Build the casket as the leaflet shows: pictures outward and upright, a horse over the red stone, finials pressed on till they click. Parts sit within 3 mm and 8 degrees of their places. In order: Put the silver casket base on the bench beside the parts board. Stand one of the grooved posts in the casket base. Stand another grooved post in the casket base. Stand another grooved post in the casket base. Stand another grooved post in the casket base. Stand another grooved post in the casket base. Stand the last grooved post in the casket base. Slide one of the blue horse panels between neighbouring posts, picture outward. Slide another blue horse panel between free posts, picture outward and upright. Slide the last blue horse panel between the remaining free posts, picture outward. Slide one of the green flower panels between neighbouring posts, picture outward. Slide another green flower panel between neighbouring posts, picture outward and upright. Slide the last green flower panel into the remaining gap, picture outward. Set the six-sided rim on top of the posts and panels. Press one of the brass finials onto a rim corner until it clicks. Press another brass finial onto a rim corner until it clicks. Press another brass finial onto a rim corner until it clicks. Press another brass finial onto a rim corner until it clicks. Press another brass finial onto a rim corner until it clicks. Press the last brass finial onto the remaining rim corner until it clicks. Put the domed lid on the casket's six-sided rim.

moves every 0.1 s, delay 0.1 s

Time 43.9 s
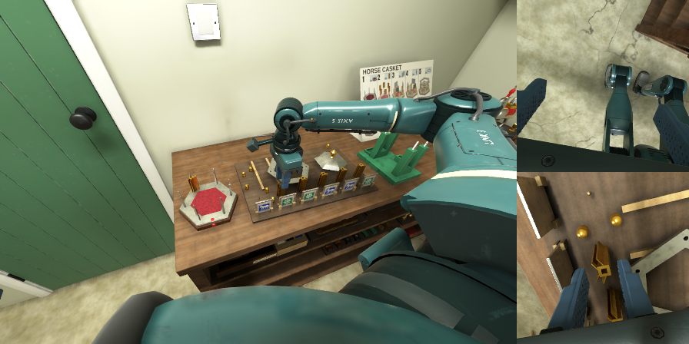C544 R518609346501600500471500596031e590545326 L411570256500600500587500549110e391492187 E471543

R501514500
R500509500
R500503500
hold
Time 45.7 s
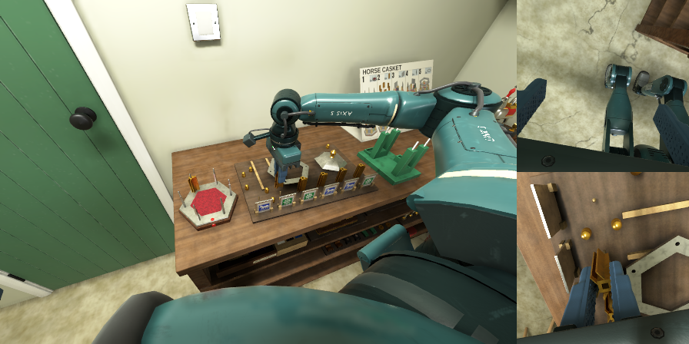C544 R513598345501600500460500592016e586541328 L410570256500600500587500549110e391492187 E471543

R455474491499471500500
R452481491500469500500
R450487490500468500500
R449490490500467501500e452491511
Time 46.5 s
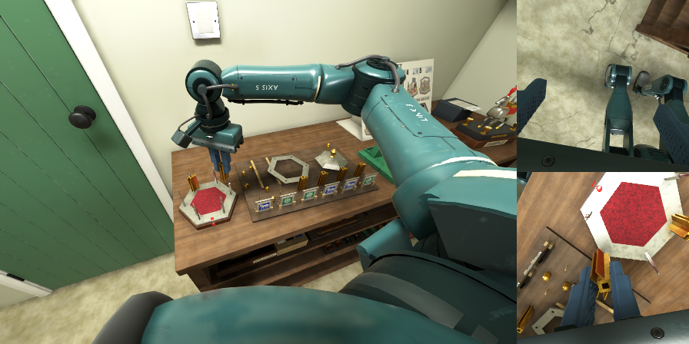C544 R470587337501600500402501518016e547535338 L410569256500600500587500549110e391492187 E471543

R451499490500469501500
R454500491500471501500
R461502493500475501500
R469504494501479500500
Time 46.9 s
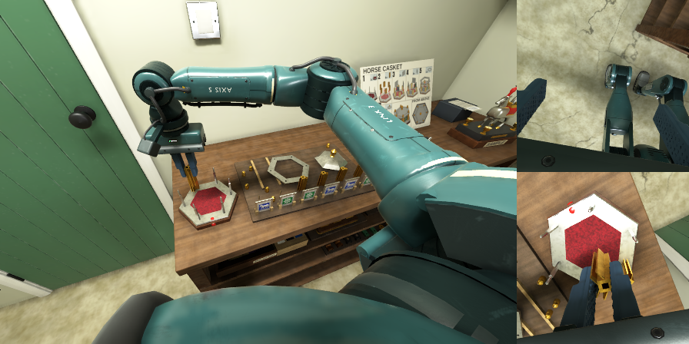C544 R452587333500600501402500479016e529535335 L411569256500600500587500549110e392492187 E471543

R479507496500485500500
R487508498500491500500
R494506499500496501500
hold
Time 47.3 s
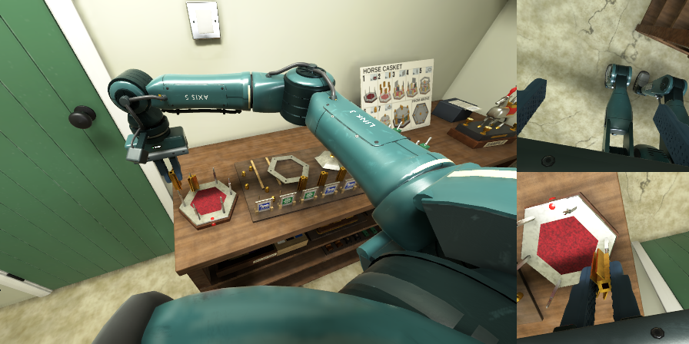C544 R447590332500600501406500467016e522537333 L410569256500600500587500549110e391492187 E471543

hold
hold
R500501501
R500503501500501501500
R500505501
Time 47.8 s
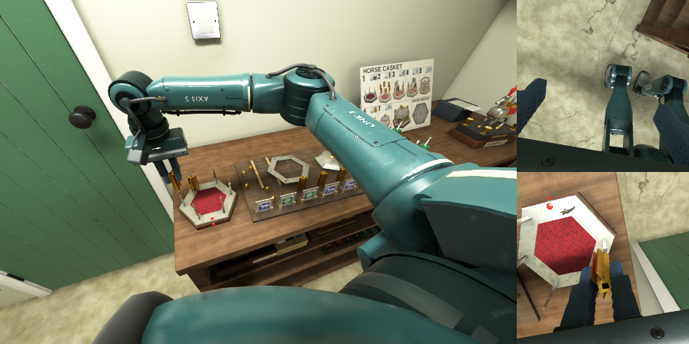C544 R446590333500600501406500467016e522537334 L410569256500600500587500549110e391492187 E471543

R500505501
R500505500
R500505500
R500506500
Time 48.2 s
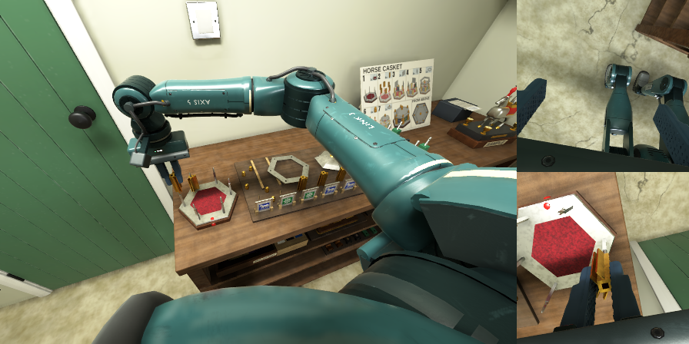C544 R446592333499600501405499468016e523538334 L410569256500600500587500549110e391492187 E471543

R500505500
R500505500
R500505500
R500506500
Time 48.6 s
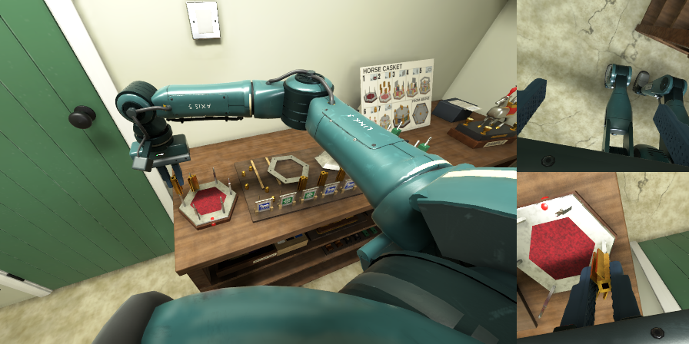C544 R446595333499600501405499468016e523540334 L410569256500600500587500549110e391492187 E471543

R500506500
R500505499
R500505500
R500505500
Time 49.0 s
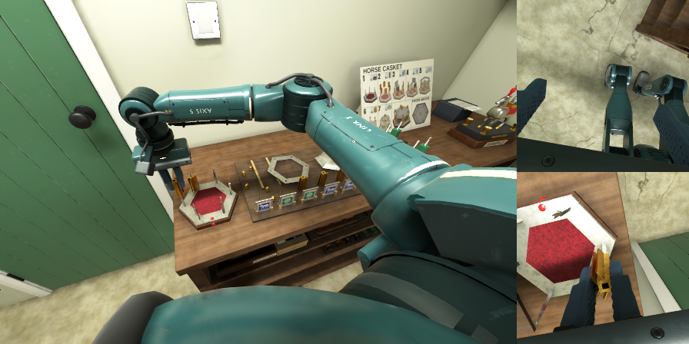C544 R446597333499600501405499468016e523541334 L410569256500600500587500549110e391492187 E471543

R500506500
R500505500
R500505500
R500505500
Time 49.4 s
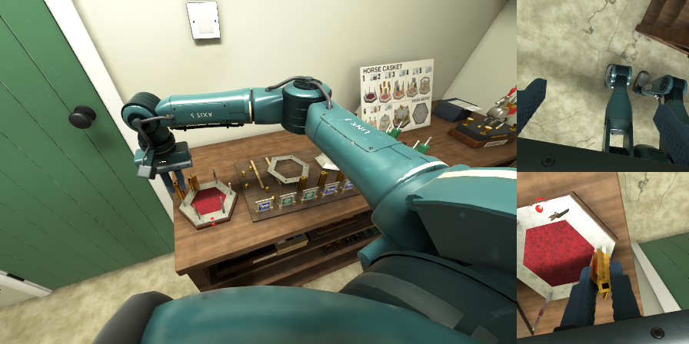C544 R446599333499600501405499468016e523542334 L410569256500600500587500549110e391492187 E471543

R500506500
R500506500
R500506500
R500505500
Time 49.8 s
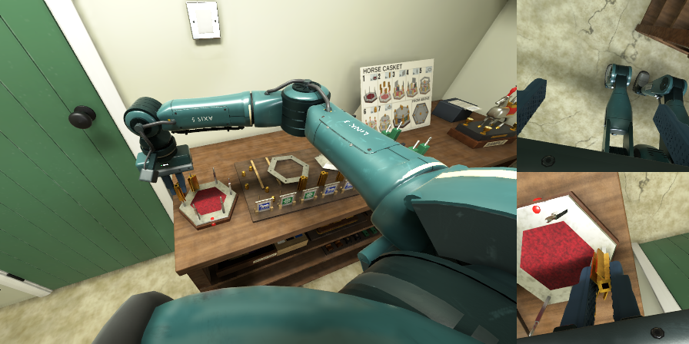C544 R446602333499600501405499468016e523543334 L410569256500600500587500549110e391492187 E471543

R500505500
R500505500
R500505500
R500505500
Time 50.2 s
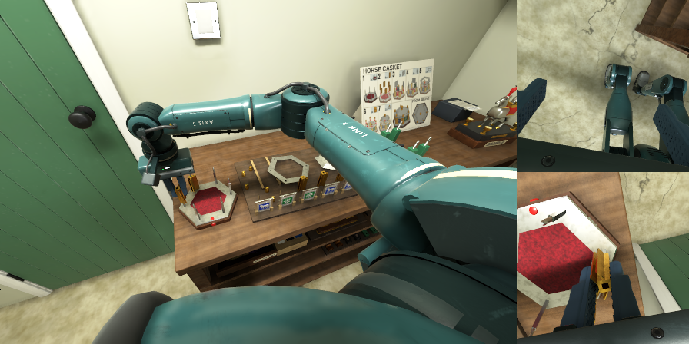C544 R446604333499600501405499468016e522544334 L410569256500600500587500549110e391492187 E471543

R500505500
R500506500
R500506500
R500505500
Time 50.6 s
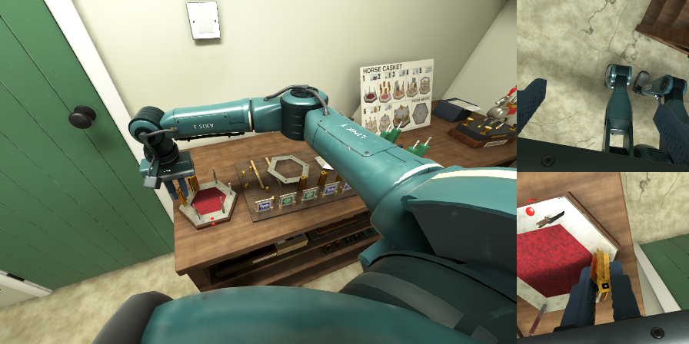C544 R446606333499600501405499468016e522546334 L410569256500600500587500549110e391492187 E471543

R500505500
R500505500
R500506500
R500504500
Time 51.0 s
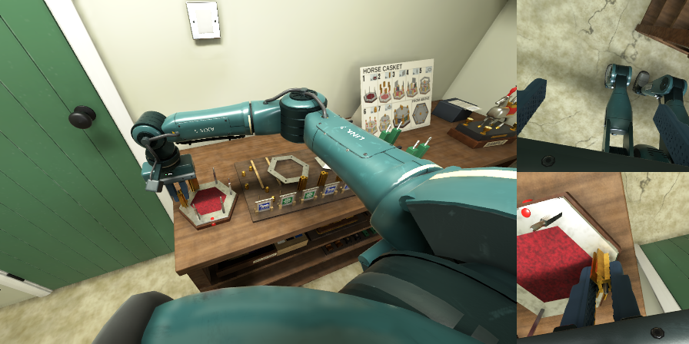C544 R446609333499600501405499468016e522547334 L410569256500600500587500549110e391492187 E471543

hold
hold
R500501500500500500515
hold
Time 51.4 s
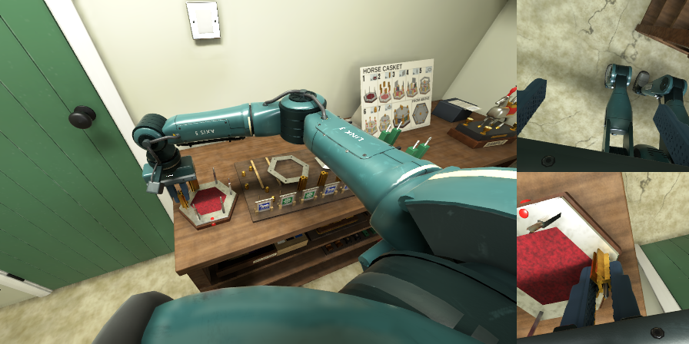C544 R446610333499600501405499468021e522547334 L410569256500600500587500549110e391492187 E471543

hold
hold
R500494500
R500485500
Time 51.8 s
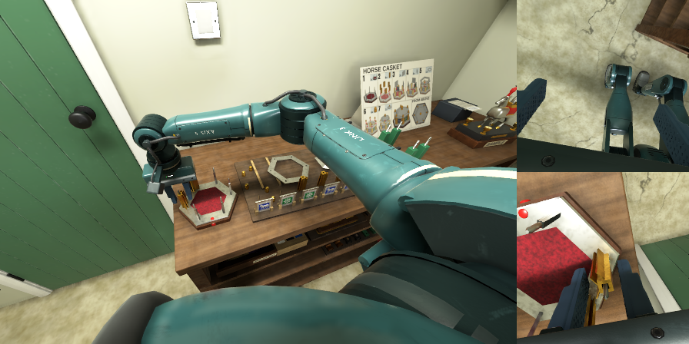C544 R446610333499600501405499468031e522547334 L410569256500600500587500549110e391492187 E471543

R501475500
R503467500500502500500
R513468503500507500500
R529475506500515500500
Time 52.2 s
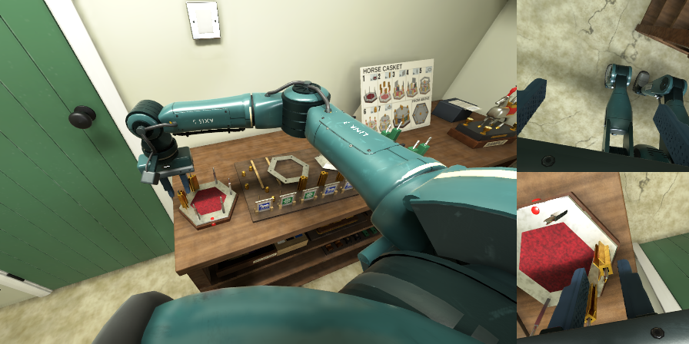C544 R449597333499600501404499472031e525541335 L411569256500600500587500549110e392492187 E471543

R544486509500523500500
R552493511500527500500
R556498512500529499500e553495506
R557500512499529499500 Le499497501
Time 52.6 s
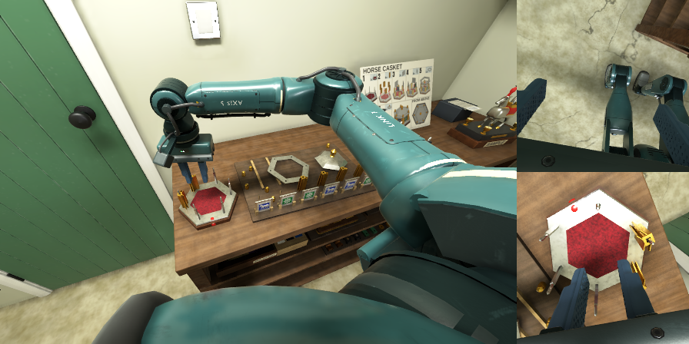C544 R469594337499600502400499508031e545539338 L410570256500600500587500549110e391492187 E471543

R557503511499529500500e556499497
R556505511499529499500 Le501504499
R556503511500529499500
R556505512500530500500
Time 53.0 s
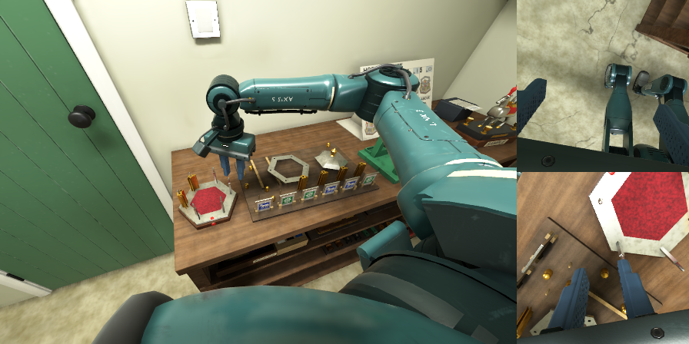C544 R490594341500600501410499544031e568538335 L411569256500600500587500549110e391492187 E471543

R557508511499529500500
R556507512500529499500
R555507511500528499500
R553508510500527500500
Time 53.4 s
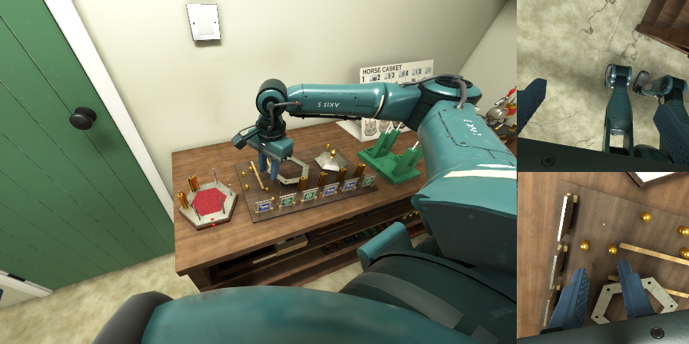C544 R513598346500600501437499577031e589541326 L410570256500600500587500549110e391492187 E471543

R547509509500524500500
R539510508500521499500
R529510506500515499500
R519510504500510500500
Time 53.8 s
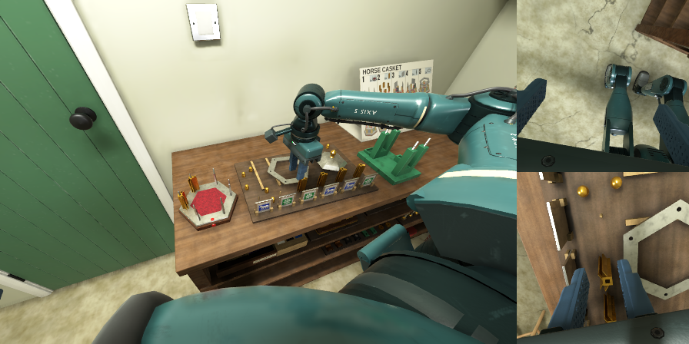C544 R532601350500600501466499594031e601543317 L410570256500600500587500549110e391492187 E471543

R511508502500505500500
R505504501500502500500
hold
R499500501
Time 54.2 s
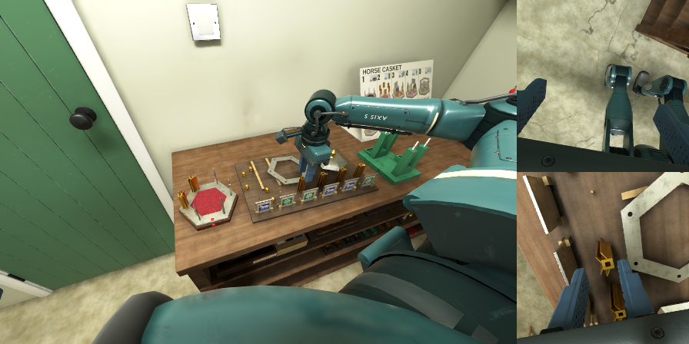C544 R536604351500600501472499596031e603543315 L410570256500600500587500549110e391492187 E471543

hold
R499502501
R498507501499499500500
R498512502
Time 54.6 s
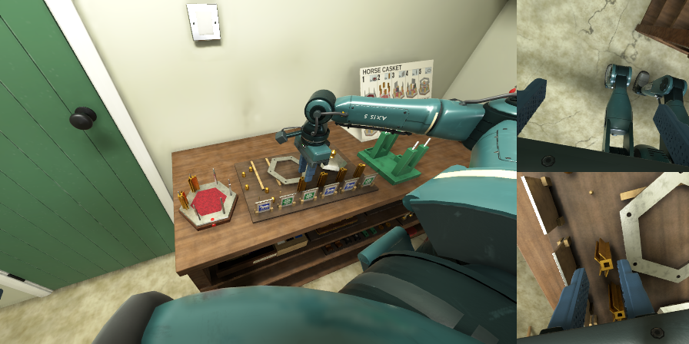C544 R536605351500600501472499596031e602543316 L411570256500600500587500549110e391492187 E471543

R498515502
R500516501
R500516500
R500512499
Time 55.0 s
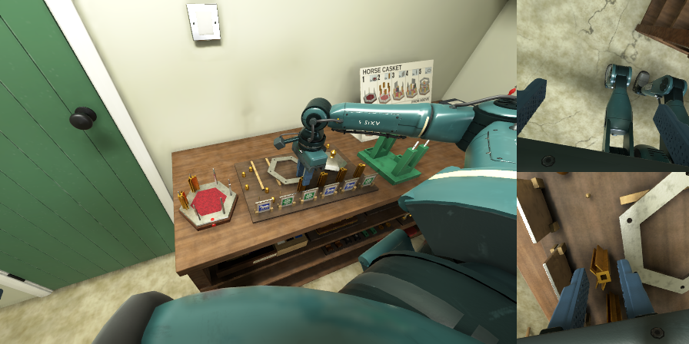C544 R535611352500600500471500596031e601545317 L411570256500600500587500549110e391492187 E471543

R500506500
hold
hold
R500500500500500500469
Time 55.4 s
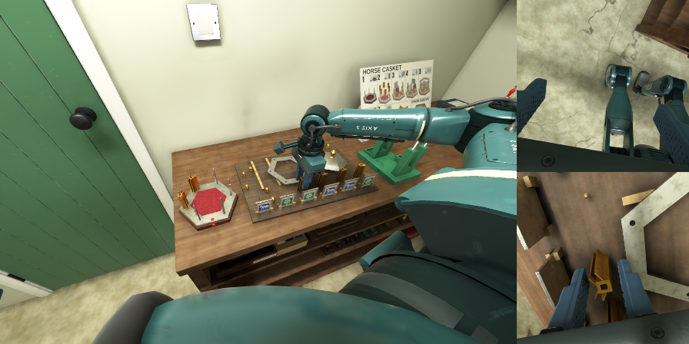C544 R535613352500600500471500596031e601545317 L410570256500600500587500549110e391492187 E471543

hold
hold
hold
hold
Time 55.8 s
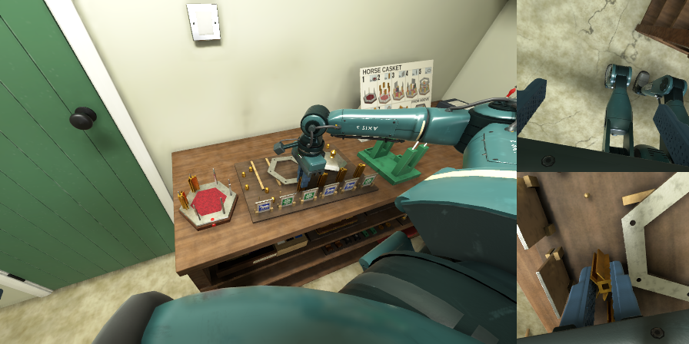C544 R535613351500600500471500596016e601545317 L410570256500600500587500549110e391492187 E471543

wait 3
R500489500
R497478500
R485470500500503500500
R471468501500506500500
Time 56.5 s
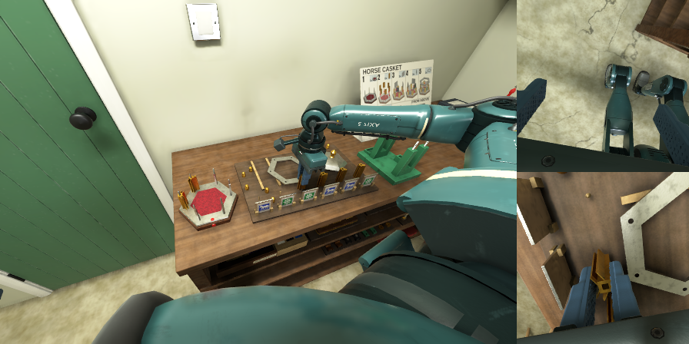C544 R533606352500600500473500596016e600544318 L410570256500600500587500549110e391492187 E471543

R457472503500508499500e468490525 Le500500501
R447477503500510500500
R442481503500511500500
R440484502500512500500
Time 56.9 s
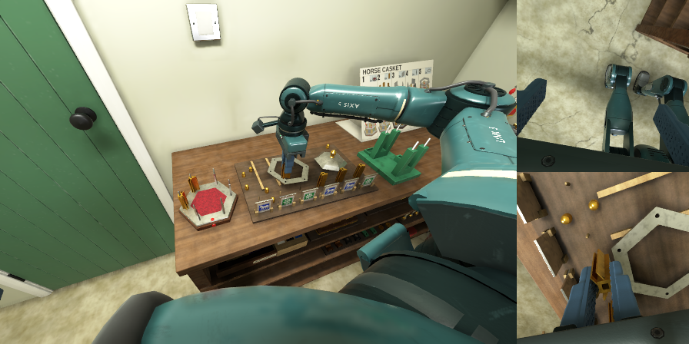C544 R515597352500600499484501599016e584540329 L411570256500600500587500549110e391492187 E471543

R440486503500512500500
R440488503501512500500
R440490503501512501500
R441491502501511501500e445491507
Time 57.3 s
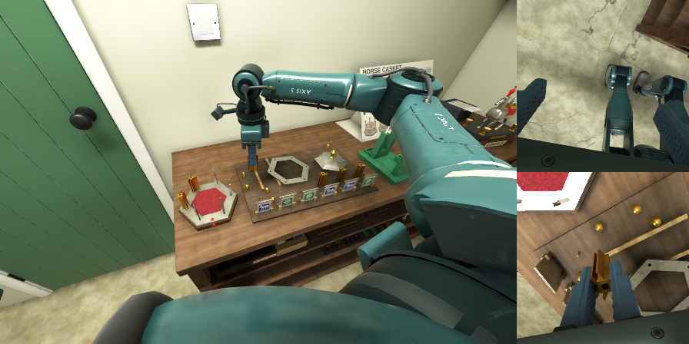C544 R490591354501600499502501600016e560538337 L411570256500600500587500549110e391492187 E471543

R446494502500510501500
R454498502500509500500
R467504502500507500500
R479507502501504500500
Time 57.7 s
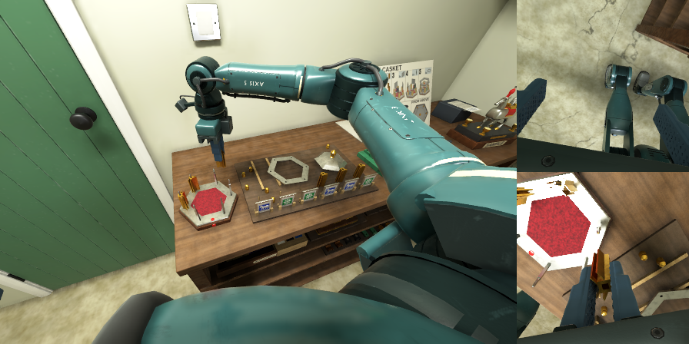C544 R467589354501600499517501599016e540537337 L411570256500600500587500549110e391492187 E471543

R491505502501502501500
R498502501
hold
hold
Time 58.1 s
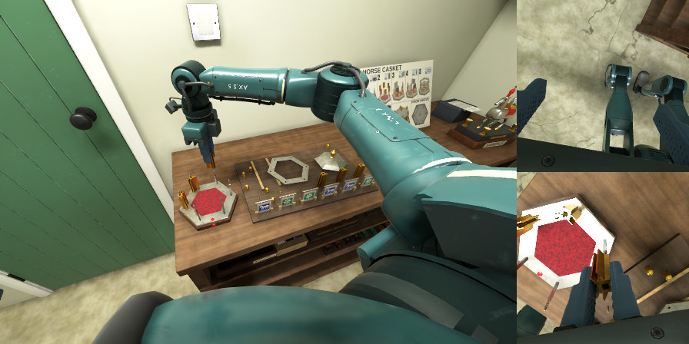C544 R465591355500600500519500598016e538537337 L410570256500600500587500549110e391492187 E471543

hold
R502502500
R503503499501499500500
R502505499
R501505500
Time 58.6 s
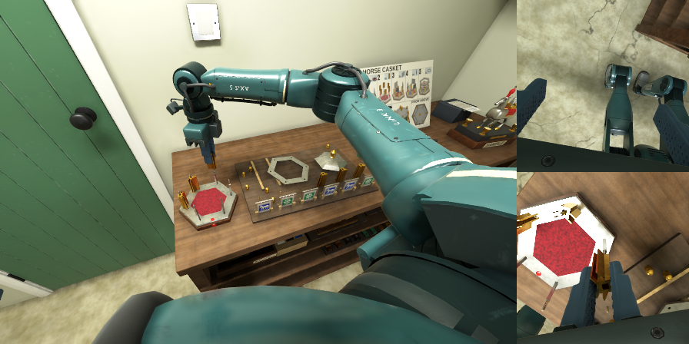C544 R466592355500600500518500598016e539538337 L410570256500600500587500549110e391492187 E471543

R500506500
R500505500
R500505500
R500505500
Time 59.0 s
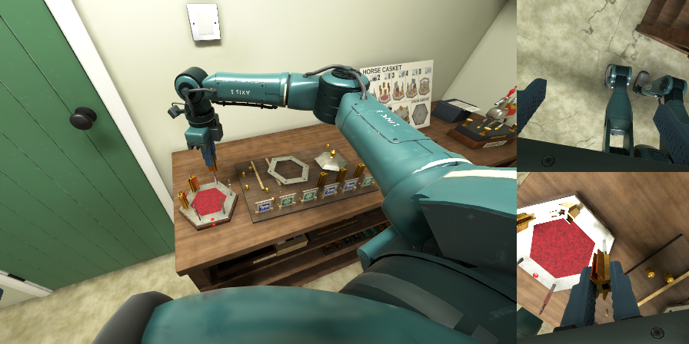C544 R466594355500600500518500598016e539539338 L411570256500600500587500549110e391492187 E471543

R500506500
R500505500
R500505500
R500505500
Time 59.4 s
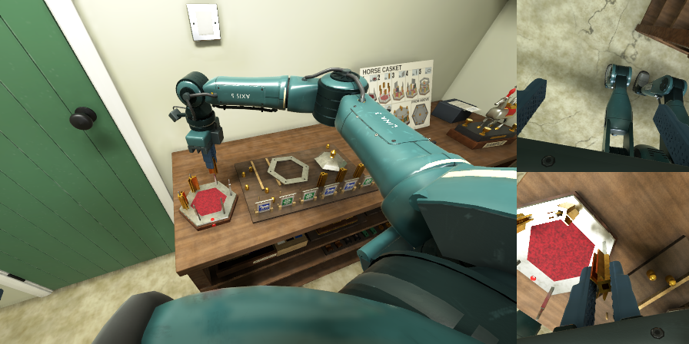C544 R466596355500600500518500598016e539540338 L411570256500600500587500549110e391492187 E471543

R500506500
R500506500
R500506500
R500505500
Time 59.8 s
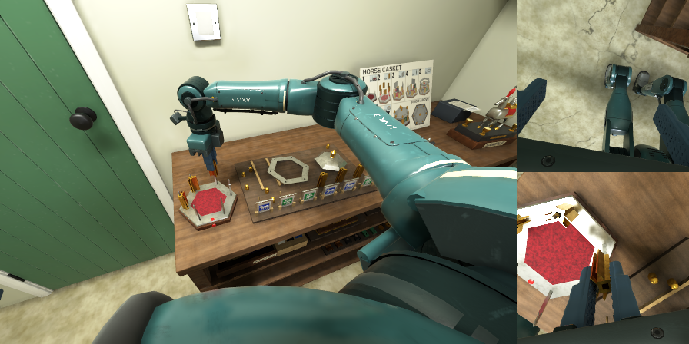C544 R466599355500600500518500598016e539541338 L411570256500600500587500549110e391492187 E471543

R500505500
R500505500
R500506500
R500506500
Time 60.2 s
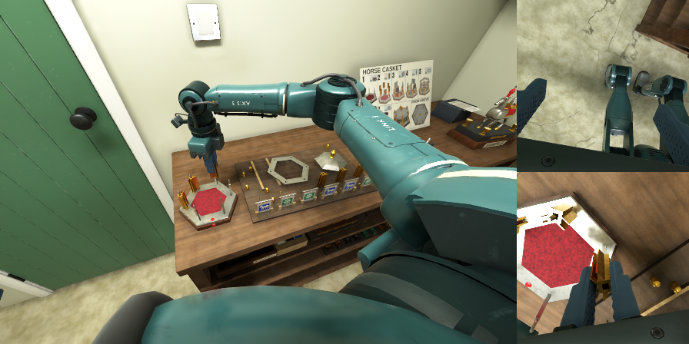C544 R465602355500600500518500598016e539542338 L411570256500600500587500549110e391492187 E471543

R500506500
R500505500
R500505500
R500505500
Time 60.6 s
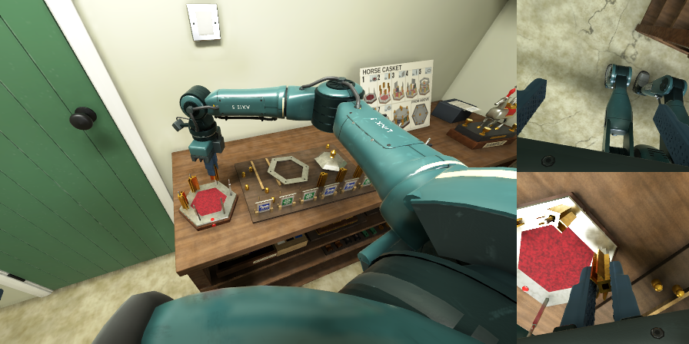C544 R465604355500600500518500598016e539543338 L411570256500600500587500549110e391492187 E471543

R500505500
R500505500
R500506500
R500506500
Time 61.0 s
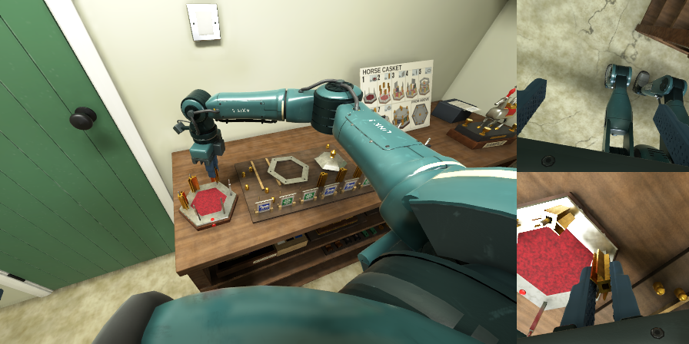C544 R465606355500600500518500598016e539545338 L411570256500600500587500549110e391492187 E471543

R500505500
R500505500
R500505500
R500505500
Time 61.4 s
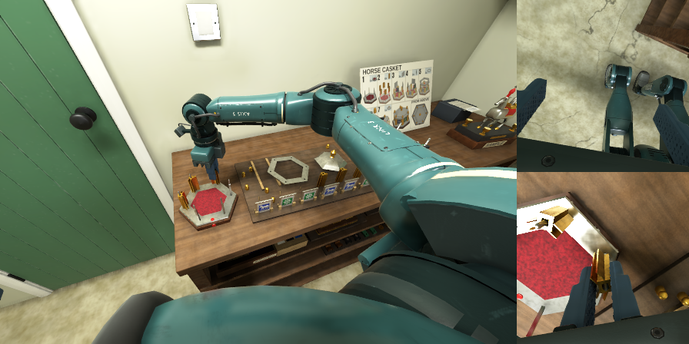C544 R465609355500600500518500598016e539546337 L411570256500600500587500549110e391492187 E471543

R500505500
R500505500
R500504500
hold
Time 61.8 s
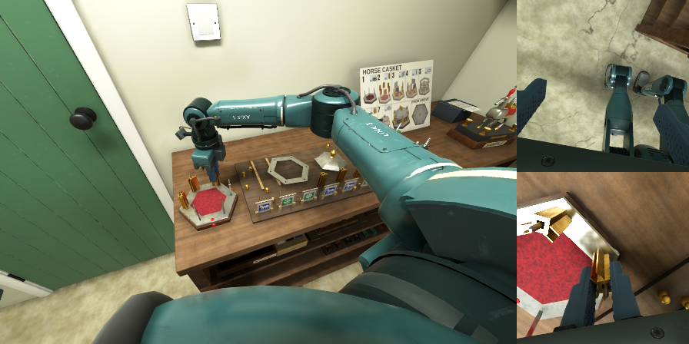C544 R465611355500600500518500598016e539547337 L411570256500600500587500549110e391492187 E471543

hold
R500501500500500500515
hold
hold
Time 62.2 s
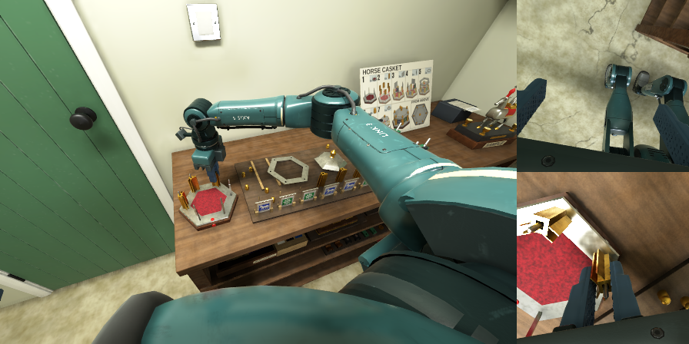C544 R465611355500600500518500598025e539547337 L411570256500600500587500549110e391492187 E471543

hold
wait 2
R500495500
R500485500
R501473500
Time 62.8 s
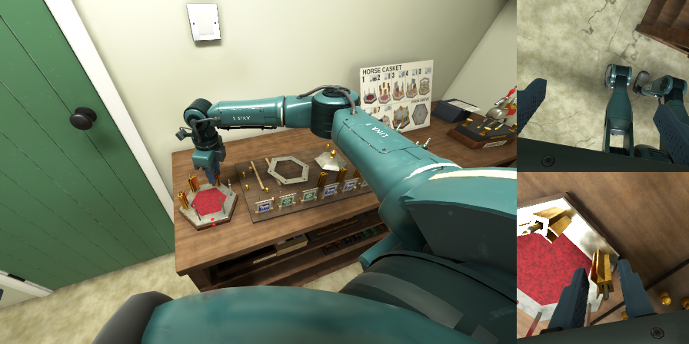C544 R465608355500600500518500598031e539546337 L411570256500600500587500549110e391492187 E471543

R504465500500499500500
R517467500500497500500
R536476501500495500500
R552486502499493500500
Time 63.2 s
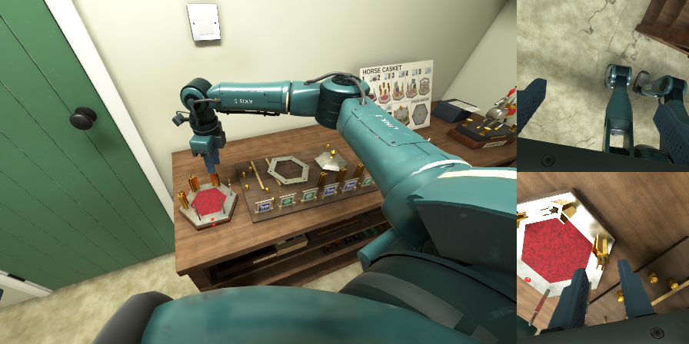C544 R471596355500600501515499599031e547540338 L411570256500600500587500549110e391492187 E471543

R558495501499491500500
R560500501499490500500
R560503501500491499500
R560504501500491499500
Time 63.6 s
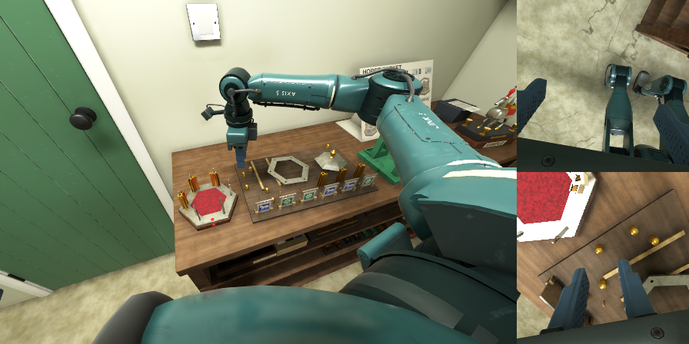C544 R494594355499600500503500600031e571540335 L411570256500600500587500549110e391492187 E471543

R560505501499491499500
R560506501499491500500
R559507501499491500500
R559508501500491499500
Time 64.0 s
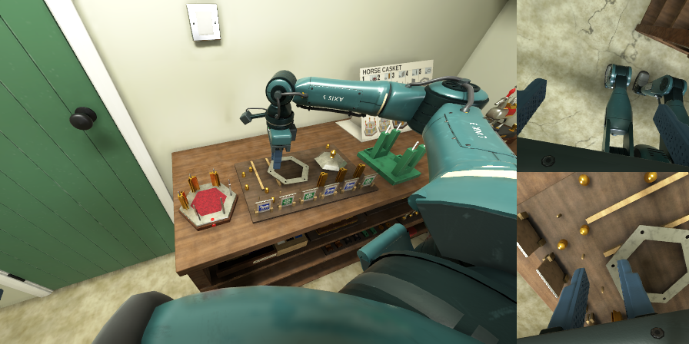C544 R523597356499600500488500599031e592542324 L410570256500600500587500549110e391492187 E471543

R559509501500491499500
R555510500499492500500
R548511501499493500500
R537511501500494499500
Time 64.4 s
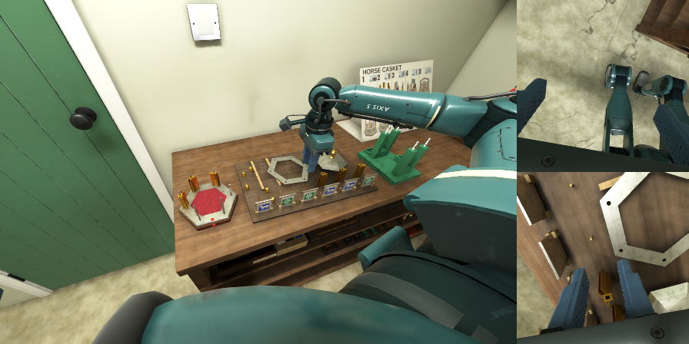C544 R545601356499600500476500597031e606543311 L410570256500600500587500549110e391492187 E471543

R525512500500496499500
R513509500
R505505500
R501501500500500500500
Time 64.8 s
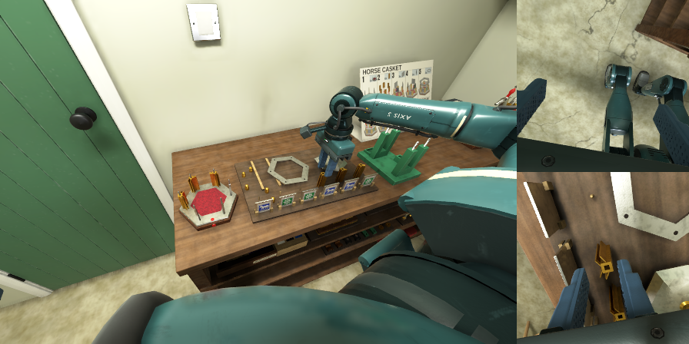C544 R552605356500600500472500596031e610543307 L410570256500600500587500549110e391492187 E471543

hold
hold
R499505501500499500500
R499510502
R499514502500499500500
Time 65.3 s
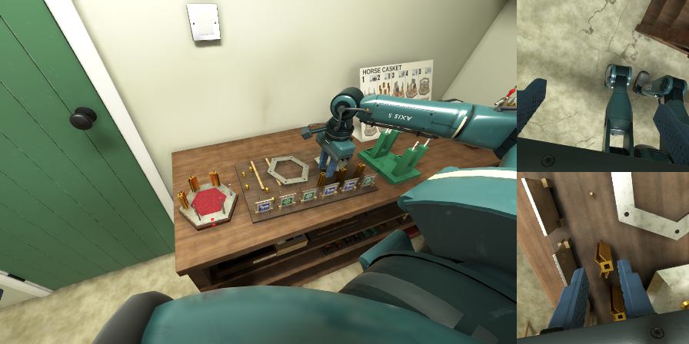C544 R552606356500600500471500596031e609543308 L411570256500600500587500549110e391492187 E471543

R500515501
R500516500
R500514500
R500508500
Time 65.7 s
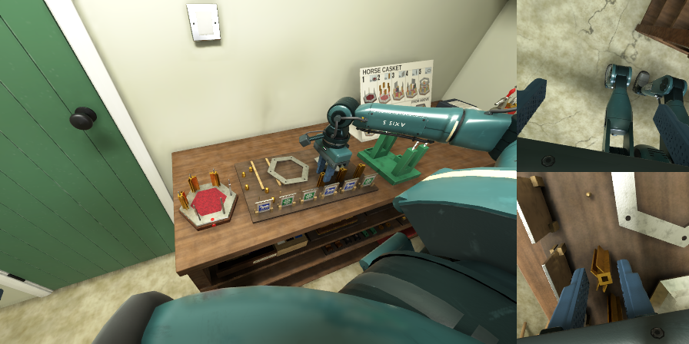C544 R552613357500600500471500596031e609544308 L410570256500600500587500549110e391492187 E471543

hold
hold
R500500500501500500469
hold
